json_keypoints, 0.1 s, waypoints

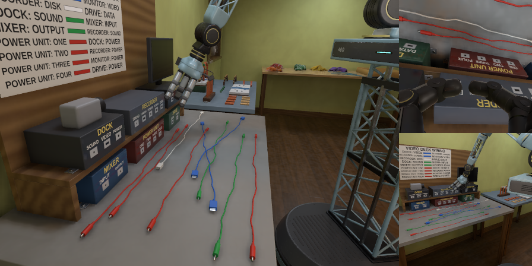R 812 -135 190, 44 -1 -90, 14 99 6, 9, tips 0 -18 158, 30 123 159, 0 15 160, -30 123 159. Camera 847 884 421, -12 -93 -35, -99 12 2
{"arm": {"points": [759.4, -134.5, 298.2, 809.8, -149.6, 189.4, 813.8, -120.7, 191.2], "thumb": [0.0, -17.6, 157.7], "index": [30.3, 123.1, 158.5], "middle": [0.0, 15.0, 160.0], "ring": [-30.3, 123.1, 158.5]}}

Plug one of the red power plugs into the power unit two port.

{"arm": {"points": [772.9, -138.5, 284.9, 821.4, -158.2, 175.9, 825.3, -129.3, 176.4], "index": [30.3, 125.5, 156.1], "middle": [0.0, 14.4, 159.7], "ring": [-30.3, 125.5, 156.1]}}
